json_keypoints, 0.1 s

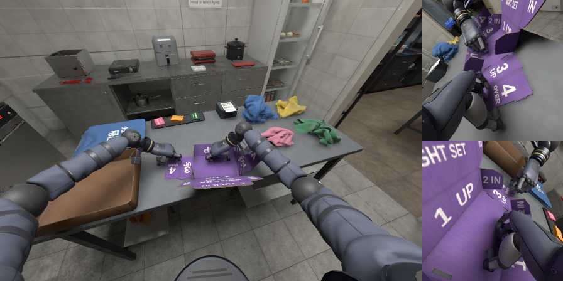R 566 -70 839, 2 0 -100, -2 100 0, 30, tips 16 16 107, 16 78 107, 6 44 74, -10 40 66, -21 39 60. L 563 167 849, 2 -7 -100, -18 98 -7, 29, tips 16 -16 107, 16 -77 108, 6 -44 74, -10 -40 66, -22 -39 59. Base. Camera 124 -4 1419, 72 -5 -69, -7 -100 0
{"right": {"points": [563.1, -70.0, 959.1, 566.3, -95.2, 839.2, 565.3, -45.6, 839.0], "thumb": [15.6, 16.1, 106.9], "index": [15.9, 78.0, 107.2], "middle": [6.3, 43.6, 74.2], "ring": [-9.9, 40.0, 66.5], "little": [-21.1, 39.1, 59.8]}, "left": {"points": [560.2, 175.9, 968.8, 558.1, 191.7, 847.3, 567.2, 143.2, 850.9], "thumb": [15.9, -16.0, 106.9], "index": [16.2, -77.3, 107.5], "middle": [6.1, -43.6, 74.5], "ring": [-9.9, -40.1, 65.8], "little": [-21.6, -39.2, 59.3]}, "base": [0.0, 0.0, 0.000]}

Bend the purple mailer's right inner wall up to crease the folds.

{"right": {"points": [566.0, -74.8, 930.9, 566.4, -105.8, 811.1, 564.9, -45.9, 810.6], "thumb": [14.4, 8.2, 105.9], "index": [14.9, 86.5, 110.5], "middle": [6.3, 43.5, 73.6], "ring": [-10.8, 40.1, 66.0], "little": [-21.1, 39.1, 59.4]}, "left": {"points": [559.9, 175.3, 967.0, 557.9, 191.4, 845.5, 567.1, 142.7, 849.1], "thumb": [15.7, -16.4, 106.2], "index": [15.3, -77.7, 107.2], "middle": [6.1, -43.6, 74.6], "ring": [-10.0, -40.2, 65.7], "little": [-21.4, -39.3, 59.2]}, "base": [-0.2, 0.0, 0.000]}
